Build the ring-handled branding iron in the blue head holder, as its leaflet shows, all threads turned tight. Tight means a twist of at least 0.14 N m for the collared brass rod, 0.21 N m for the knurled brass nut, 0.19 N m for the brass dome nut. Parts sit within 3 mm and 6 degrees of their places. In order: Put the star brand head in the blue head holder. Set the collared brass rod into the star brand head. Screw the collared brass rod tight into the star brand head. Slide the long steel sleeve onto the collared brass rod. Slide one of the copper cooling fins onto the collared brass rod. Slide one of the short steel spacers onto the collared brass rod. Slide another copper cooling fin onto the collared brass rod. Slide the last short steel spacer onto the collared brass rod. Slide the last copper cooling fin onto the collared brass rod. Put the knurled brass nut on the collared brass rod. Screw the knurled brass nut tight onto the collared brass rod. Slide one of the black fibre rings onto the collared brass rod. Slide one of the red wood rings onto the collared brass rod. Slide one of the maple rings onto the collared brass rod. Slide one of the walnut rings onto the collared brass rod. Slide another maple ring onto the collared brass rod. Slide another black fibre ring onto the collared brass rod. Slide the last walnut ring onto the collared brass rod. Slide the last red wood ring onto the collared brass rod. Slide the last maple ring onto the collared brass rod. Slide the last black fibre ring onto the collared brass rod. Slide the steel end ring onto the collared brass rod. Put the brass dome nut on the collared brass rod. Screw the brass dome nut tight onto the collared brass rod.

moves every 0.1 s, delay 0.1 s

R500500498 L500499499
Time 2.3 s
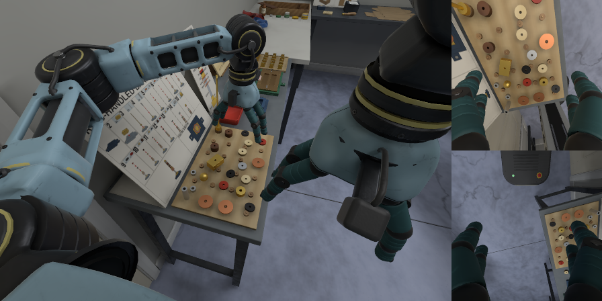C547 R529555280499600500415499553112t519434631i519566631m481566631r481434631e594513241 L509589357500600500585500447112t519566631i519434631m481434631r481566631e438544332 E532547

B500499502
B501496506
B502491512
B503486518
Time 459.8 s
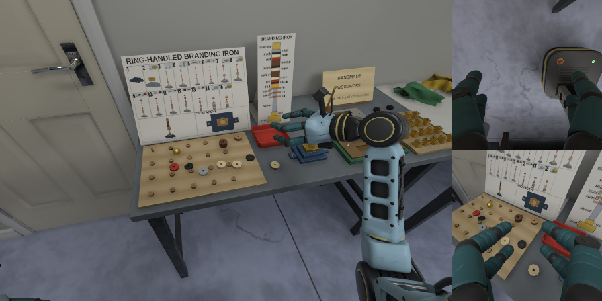C545 R539586359436546562570501572037t519473631i519527631m481527631r481473631e576614271 L399628261500600500598500520112t519566631i519434631m481434631r481566631e381553189 E488545

R435520502504483505500
R435521502504483505500
R438523502504482505500
R443527502504482505500
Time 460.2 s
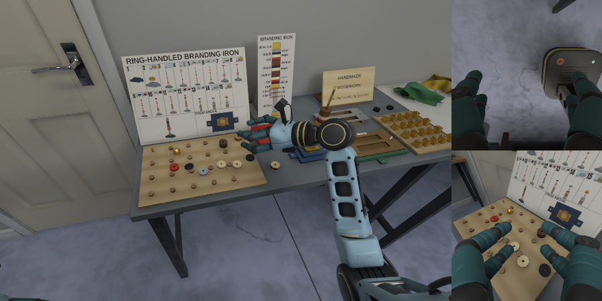C545 R514594360421539548552501585037t519473631i519527631m481527631r481473631e568616272 L399628261500600500598500520112t519566631i519434631m481434631r481566631e381553189 E488545

R454536502503487504500
R467543501502493503500
R480542500
R491535499
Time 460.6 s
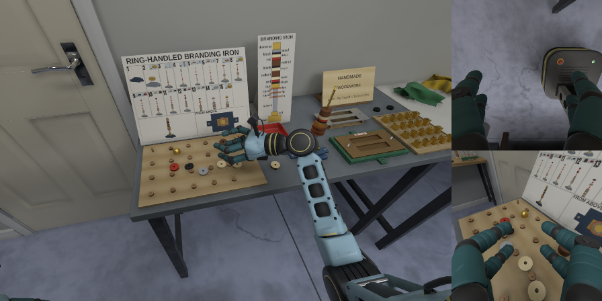C545 R499606361414535537540501592038t519473631i519527631m481527631r481473631e562616273 L399628260500600500598500520112t519566631i519434631m481434631r481566631e381553189 E488545

R497523499
hold
hold
R501500499
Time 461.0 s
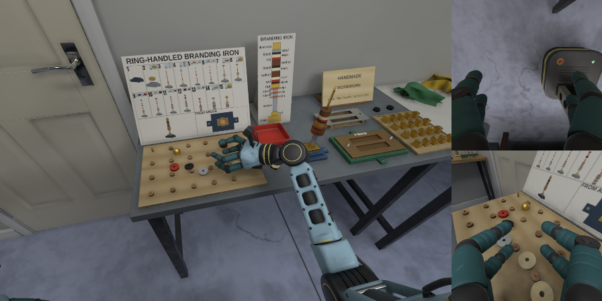C545 R497613361414534537540500592038t519473631i519527631m481527631r481473631e561618270 L399628260500600500598500520112t519566631i519434631m481434631r481566631e381553189 E488545

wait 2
R501505499
R501510499
R501515499
R501516499501500500500
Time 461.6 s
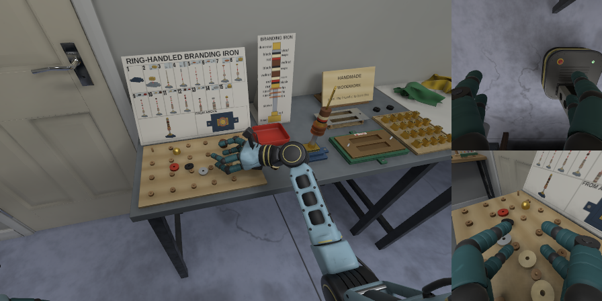C545 R497614361414534537540500592038t519473631i519527631m481527631r481473631e561618269 L399628260500600500598500520112t519566631i519434631m481434631r481566631e381553189 E488545

R501515499
R501513499
R501509499
hold
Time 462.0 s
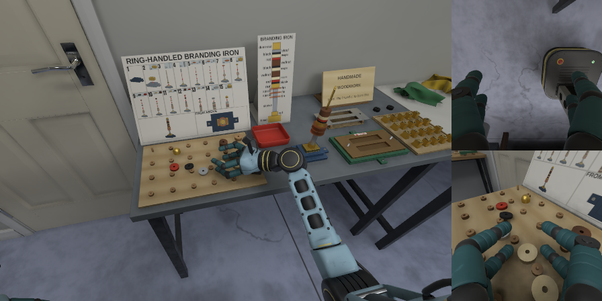C545 R497620361414534537540500592038t519473631i519527631m481527631r481473631e561618268 L399628260500600500598500520112t519566631i519434631m481434631r481566631e381553189 E488545

hold
R501500500
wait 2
Rt500505500i500496500m500496500r500505500
hold
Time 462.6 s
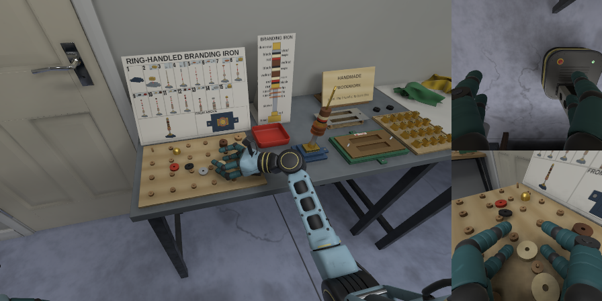C545 R497621361414534537540500592037t519473631i519527631m481527631r481473631e561618267 L399628261500600500598500520112t519566631i519434631m481434631r481566631e381553189 E488545

Rt500505500i500496500
Rt500503500i500496500m500496500r500505499
Ri500496500r500505499
Rt500509497i500486496m500486496r500516495
Rt500515494i500477491m500477491r500524490
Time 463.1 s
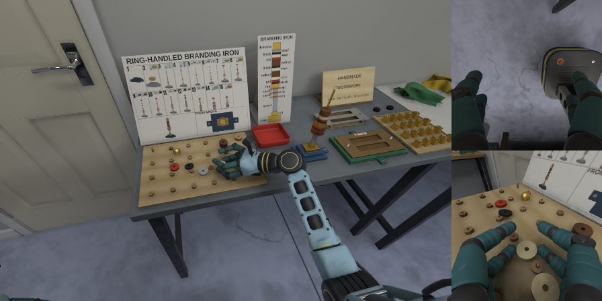C545 R497621361414534537540500592026t519479631i519521631m481522631r481478631e561618268 L399628261500600500598500520112t519566631i519434631m481434631r481566631e381553189 E488545

Rt500513495i500481492r500523491
R501496499t500493503i500510503m500500501r500499501
R501489499i500516506
R501484499e497499504
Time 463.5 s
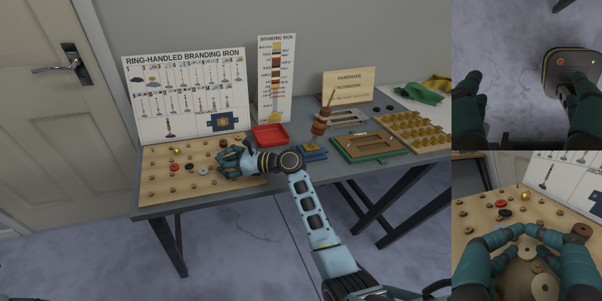C545 R497621361414534537540500592000t519490627i519506626m481521630r481480630e561618267 L399628261500600500598500520112t519566631i519434631m481434631r481566631e381553189 E488545

R501482499
R501486499m500498500
hold
R501496500m500497500r500502500
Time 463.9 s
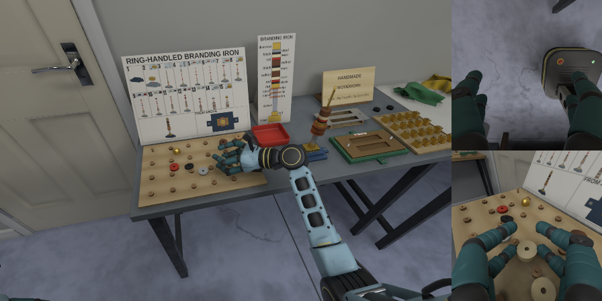C545 R497616361414534537540500592023t519480631i519520631m481522632r481478631e560618268 L399628260500600500598500520112t519566631i519434631m481434631r481566631e381553189 E488545

hold
Rm500497499
hold
R501497499m500497499r500503499
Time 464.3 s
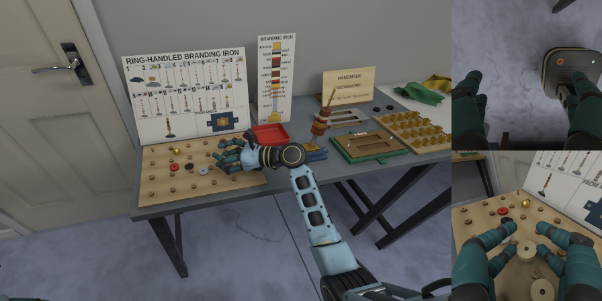C545 R497615361414534537540500592024t519480631i519520631m481521632r481478632e560618269 L399628260500600500598500520112t519566631i519434631m481434631r481566631e381553189 E488545

R501487499
R502475499r500504499
R508460501500501500500m500497499
R517451503500503500500r500504499
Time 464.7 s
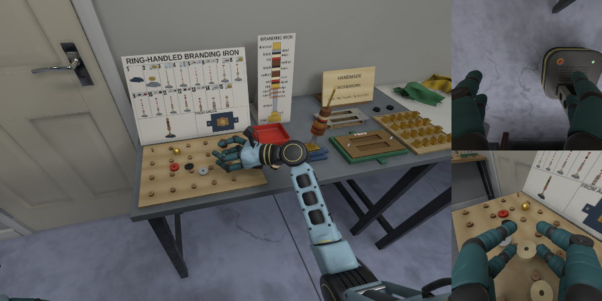C545 R497612361414534537540500592024t519480631i519520631m481521632r481478632e560618270 L399628260500600500598500520112t519566631i519434631m481434631r481566631e381553189 E488545

R530449505500508500500
R542452507500512500500
R549455508500514500500
R552458509501515500500r500505498
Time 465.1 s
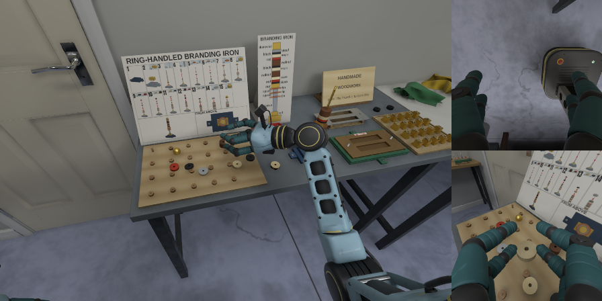C545 R506595362417535544547500588024t519480631i519520631m481521631r481479632e564615274 L399628260500600500598500520112t519566631i519434631m481434631r481566631e381553189 E488545

R552458510501515500500
R552458510501515500500m500496498e513490514
R552458510500515500500
R552459510500515500500
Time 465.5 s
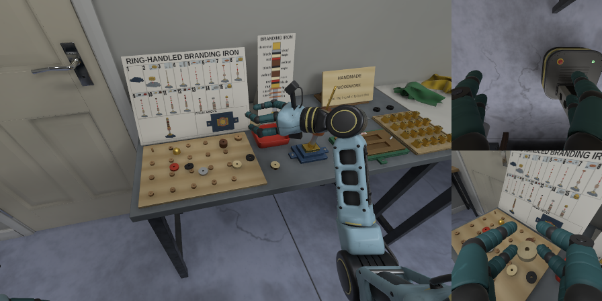C545 R521583366425534556559499580024t519480631i519520631m481521631r481480631e569613278 L399628260500600500598500520112t519566631i519434631m481434631r481566631e381553189 E488545

R552459510500515500500
R552458510501516500500m500495499
R552458509501516500500
R551459509500515500500
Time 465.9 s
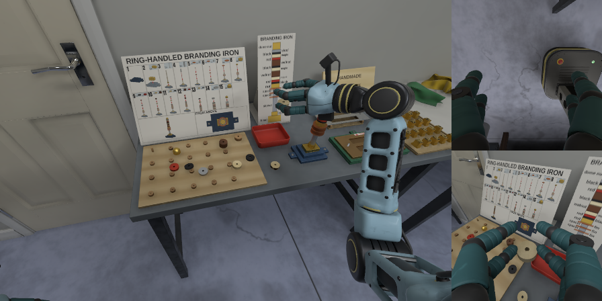C545 R541567370437535570574499567024t519480631i519520631m481521631r481479631e575607284 L399628260500600500598500520112t519566631i519434631m481434631r481566631e381553189 E488545

R551466509500513500500r500505499
R549475509500510500500
R545486508m500494499
R540494508501503500500
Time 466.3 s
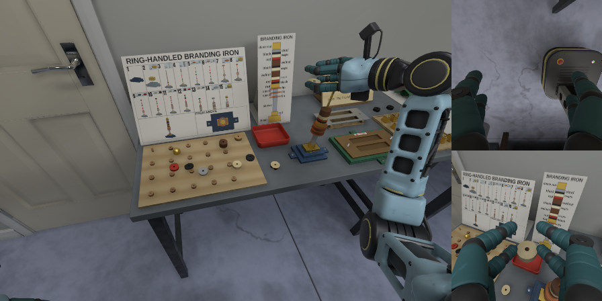C545 R558555373449535578583499555024t519480631i519520631m481521631r481479631e581600290 L399628260500600500598500520112t519566631i519434631m481434631r481566631e381553189 E488545

R535501507
R529505505r500505499
R520509503
R511511501m500494499
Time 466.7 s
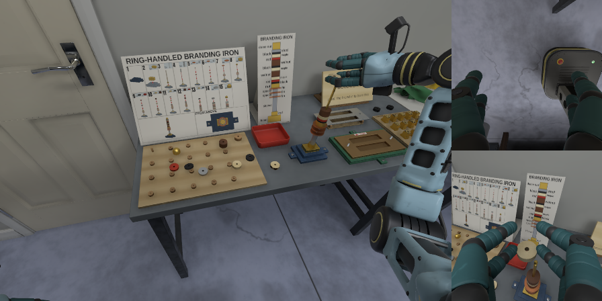C545 R571554376450534580585499553024t519480631i519520631m481521631r481479631e585598290 L399628260500600500598500520112t519566631i519434631m481434631r481566631e381553189 E488545

R505509500
hold
Rr500506499
hold
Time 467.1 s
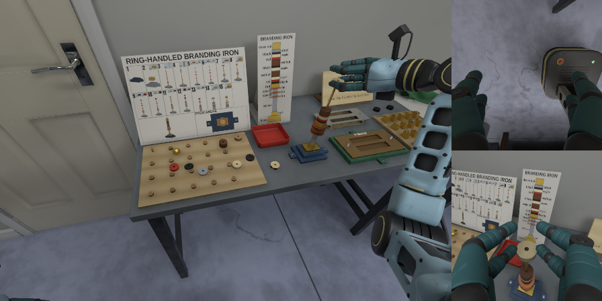C545 R574558377451534580585499553024t519480631i519520631m481521631r481479631e585599288 L399628260500600500598500520112t519566631i519434631m481434631r481566631e381553189 E488545

hold
R500501499
R500503499m500494498
R500505499
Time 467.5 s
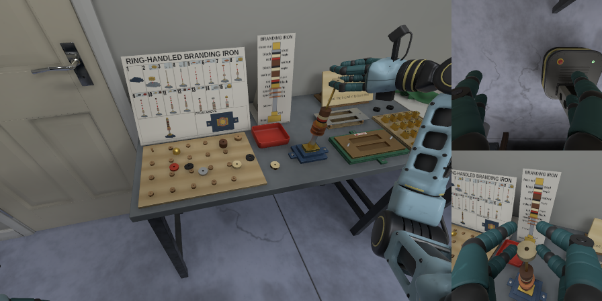C545 R574558377451534580585499553024t519480631i519520631m481521632r481479631e585599288 L399628260500600500598500520112t519566631i519434631m481434631r481566631e381553189 E488545

R500506499r500507498
hold
Rm500494498
hold
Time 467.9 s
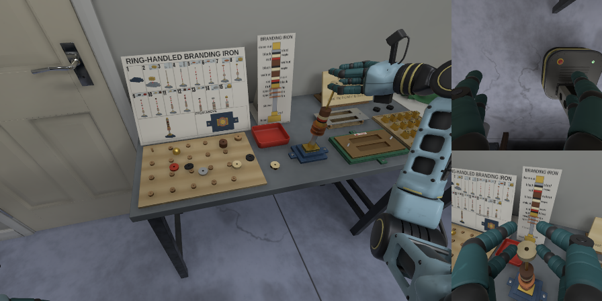C545 R574560377451534580585499553024t519480631i519520631m481520631r481479631e585600287 L399628260500600500598500520112t519566631i519434631m481434631r481566631e381553189 E488545

hold
R501510499
R501522500
R500533500
R500538499r500507498
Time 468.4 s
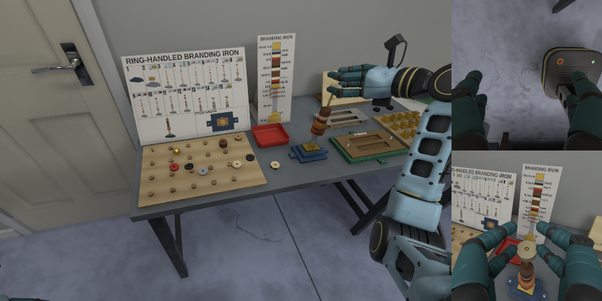C545 R574563377451534580585499553024t519480631i519520631m481521631r481479631e584602286 L399628260500600500598500520112t519566631i519434631m481434631r481566631e381553189 E488545

R500536499
R500529499
R500518499m500493498
R500509499
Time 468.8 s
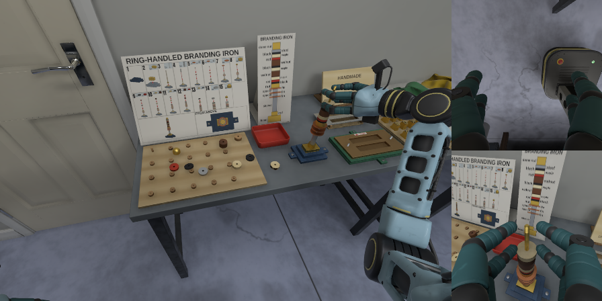C545 R574575377451534580585499553024t519480631i519520631m481521631r481479631e581607280 L399628260500600500598500520112t519566631i519434631m481434631r481566631e381553189 E488545

hold
hold
hold
Rt500499500m500500501r500500499
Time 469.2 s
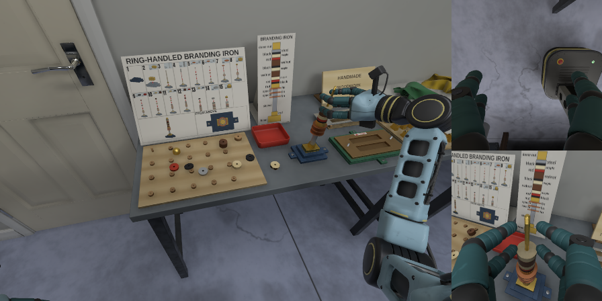C545 R574577377451534580585499553024t519480631i519520631m481521631r481479631e581608279 L399628260500600500598500520112t519566631i519434631m481434631r481566631e381553189 E488545

Rt500493502i500507502m500506502r500494502
Rt500478504i500522504m500521504r500479504
Rt500465502i500534502m500535501r500467502
Rt500464498i500536499m500537498r500463498
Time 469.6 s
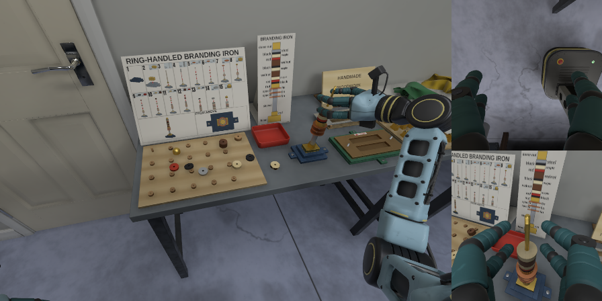C545 R574577377451534580585499553050t519466635i519532634m481532635r481468634e581608279 L399628260500600500598500520112t519566631i519434631m481434631r481566631e381553189 E488545

Rt500475496i500528496m500528496r500472496
hold
Ri500508498
hold
